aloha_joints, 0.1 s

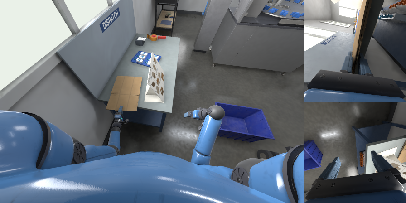R joints 15 -5 129 16 -109 -6, 426 -245 172, 29 20 -94, 0 98 21, 94. L joints 28 2 46 144 -49 -64, 531 347 3, 100 3 2, 2 0 -100, 20. Torso joints 697. Base. Camera 99 8 848, 53 6 -84, 11 -99 0
[0.496, 0.029, 0.810, 2.512, -0.857, -1.118, 0.22, 0.257, -0.085, 2.243, 0.286, -1.907, -0.097, 1.00, 0.697, 0.000, 0.000, 0.000]

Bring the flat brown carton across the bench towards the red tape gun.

[0.496, 0.030, 0.809, 2.512, -0.857, -1.118, 0.00, 0.256, -0.084, 2.243, 0.286, -1.907, -0.096, 1.00, 0.697, 0.000, 0.000, 0.000]
